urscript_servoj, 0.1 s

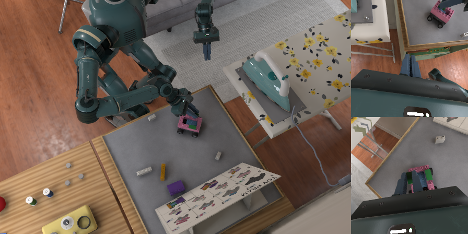R joints 107 56 -111 116 -119 52 57, 539 -195 99, 64 19 -74, 27 -96 -1, 15. L joints 73 48 -64 124 -108 69 23, 453 71 129, 42 -50 -75, -77 -63 -1, 3. Torso joints 237. Base. Camera 779 -800 1391, -21 38 -90, 86 51 1
servoj([1.8730, 0.9762, -1.9301, 2.0316, -2.0695, 0.9084, 0.9990]) # right
rq_move(221) # right
servoj([1.2816, 0.8303, -1.1197, 2.1644, -1.8865, 1.2125, 0.4074]) # left
rq_move(248) # left
set_torso([0.237])
set_base([0.000, 0.000, 0.0000])

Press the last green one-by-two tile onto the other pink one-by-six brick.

servoj([1.8580, 0.9718, -1.9350, 2.0273, -2.0981, 0.9088, 1.0159]) # right
rq_move(255) # right
rq_move(240) # left
